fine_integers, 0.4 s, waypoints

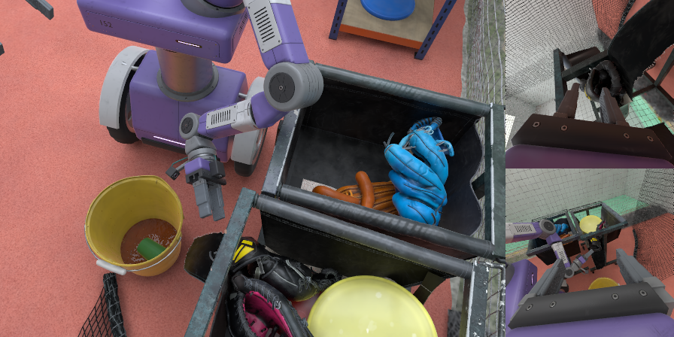R 396 -86 886, 27 86 -42, 96 -29 3, 94. L 475 250 509, 88 46 -9, -33 48 -81, 40. Camera 796 402 1361, -47 -10 -88, -27 96 4
39635,-8603,88597,-17740,-13458,-11535,9400,47479,24963,50932,-10955,12585,-3513,3968

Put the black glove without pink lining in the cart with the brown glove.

39635,-8604,88595,-17740,-13458,-11535,9400,49647,26692,51392,-11029,12619,-3650,3968
